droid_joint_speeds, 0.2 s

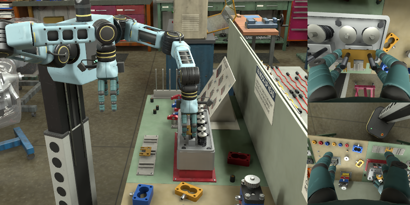R joints 1 111 16 133 -63 87 109, 331 -291 399, 0 0 -100, -44 90 0, 112, tips 19 -66 131, 19 66 131, -19 66 131, -19 -66 131. L joints 80 6 -94 67 -97 81 -6, 508 -16 190, 0 0 -100, 37 -93 0, 71, tips 19 43 131, 19 -43 131, -19 -42 131, -19 41 131. Torso joints 846. Base. Camera 896 -1171 831, -39 83 -40, 91 41 -2

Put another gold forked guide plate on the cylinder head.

[0.00, 0.00, 0.00, 0.00, 0.00, 0.00, 0.00, 0.00, 0.000, 0.000, 0.000, 0.000, 0.000, 0.000, 0.000, 0.000, 0.000, 0.000, 0.000, 0.000, -0.08, -0.03, -0.05, -0.08, -0.05, -0.09, -0.03, 0.50, 0.000, 0.000, 0.000, 0.000, 0.000, 0.000, 0.000, 0.000, 0.000, 0.000, 0.000, 0.000, 0.000, 0.000, 0.000, 0.00]
